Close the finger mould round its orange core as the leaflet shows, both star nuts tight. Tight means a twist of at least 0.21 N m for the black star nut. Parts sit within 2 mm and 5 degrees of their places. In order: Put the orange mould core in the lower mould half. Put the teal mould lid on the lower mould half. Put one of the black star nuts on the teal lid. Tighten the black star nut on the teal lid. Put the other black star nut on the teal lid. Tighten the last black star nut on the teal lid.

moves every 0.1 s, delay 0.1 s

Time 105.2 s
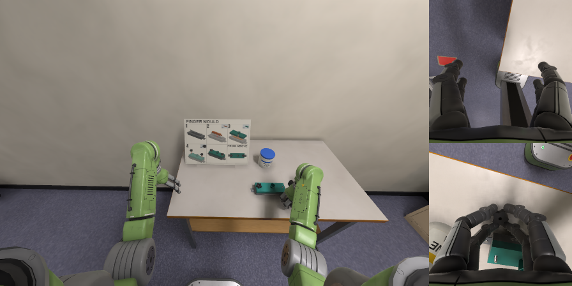C542 R597689335500600500403500474008t519489647i518513647m482510647r482491647e565640266 L440659335500600500599500515126t518574647i518426647m482426647r482574647e449622263

Rt500506500i500494500m500500499r500501499
Rt500503499i500495498m500492497r500507497
R500498499t500505496i500490494m500485494r500513493
R500495499t500506496i500489494m500485494r500514494
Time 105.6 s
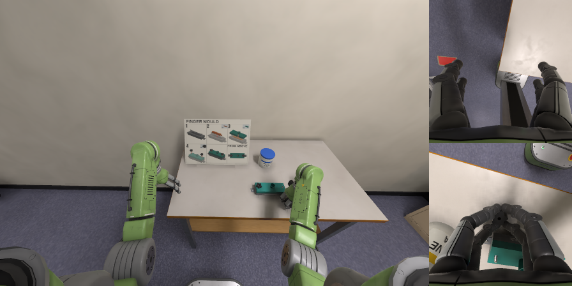C542 R597689335500600500403500474000t519494647i518509648m482510647r482492647e565640266 L440659335500600500599500515126t518574647i518426647m482426647r482574647e449622263

R500487499m500488495
R499480499500497500500i500491496m500490496r500512495
R499474500500483500500m500492496
R499473500500468500500t499506497m500491496r500513494
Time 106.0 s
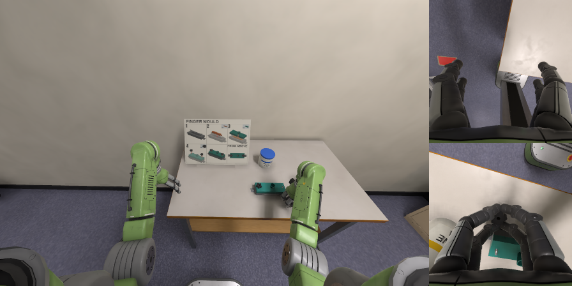C542 R597684334500600500404500473000t519494646i518507646m482505646r482494647e565638266 L440659335500600500599500515126t518574647i518426647m482426647r482574647e449622263

R499476501500459500500
R499480502499455500500t499507496i500489495m500489495r500514493
R499482503499453500500t499508496i500487494m500487494r500516492
R499482504500453500500i500486493m500486493
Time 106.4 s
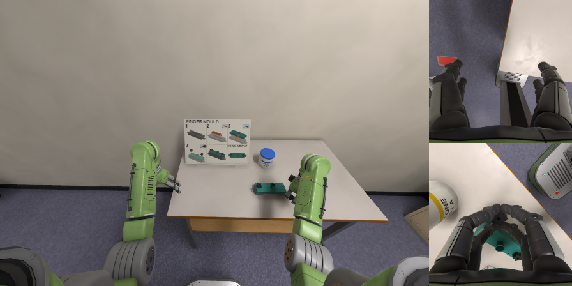C542 R597674335500600500433500426000t519495646i518507646m482506646r482495647e565631268 L440659335500600500599500515126t518574647i518426647m482426647r482574647e449622263

R498484506500454500500t499508496
R497486508500454500500
R496489512500453500500
R495493514500453500500
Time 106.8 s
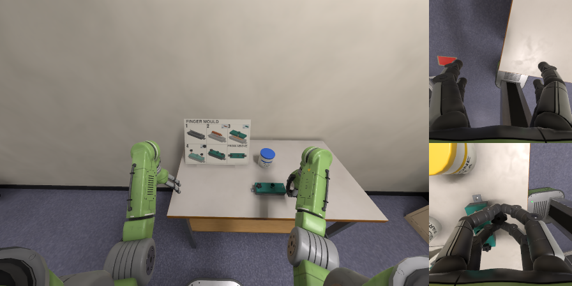C542 R596668338500600500496500400000t519495645i518507646m482505646r482495647e566623270 L440659335500600500599500515126t518574647i518426647m482426647r482574647e449622263

R495499515500454500500
R495503515501454500500
R496507512501454501500
R497511509501455500500
